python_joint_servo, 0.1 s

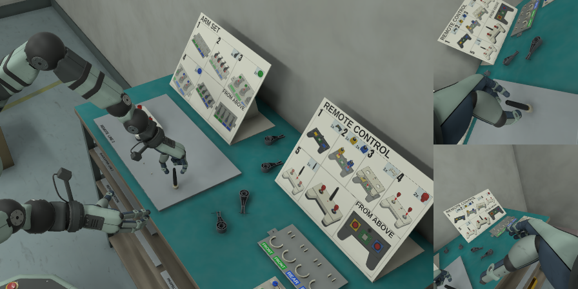R joints 144 58 45 134 28 28 34, 511 -130 263, 41 82 -40, 86 -50 -13, 81, tips 13 -10 103, 18 89 104, 3 90 105, -11 90 102. L joints 135 -11 -3 101 -4 3 12, 584 164 81, -1 0 -100, -100 -4 1, 20, tips 13 -17 104, 13 -61 105, 5 -37 62, -8 -34 55. Torso joints 687. Base. Camera 715 -875 1099, -1 75 -66, 100 1 0
right.servo_j([2.511, 1.006, 0.791, 2.346, 0.491, 0.497, 0.594])
right.gripper.move(0.081)
right.move_thumb(0.013, -0.010, 0.103)
right.move_index(0.018, 0.089, 0.104)
right.move_middle(0.003, 0.090, 0.105)
right.move_ring(-0.011, 0.090, 0.102)
left.servo_j([2.358, -0.200, -0.061, 1.767, -0.068, 0.048, 0.217])
left.gripper.move(0.020)
left.move_thumb(0.013, -0.017, 0.104)
left.move_index(0.013, -0.061, 0.105)
left.move_middle(0.005, -0.037, 0.062)
left.move_ring(-0.008, -0.034, 0.055)
torso.move(0.687)
base.move(0.000, 0.000, 0.000)

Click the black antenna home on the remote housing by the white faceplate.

left.servo_j([2.359, -0.199, -0.061, 1.767, -0.068, 0.047, 0.217])
left.gripper.move(0.016)
left.move_thumb(0.013, -0.019, 0.104)
left.move_index(0.013, -0.059, 0.105)
left.move_middle(0.004, -0.037, 0.063)
left.move_ring(-0.008, -0.034, 0.054)
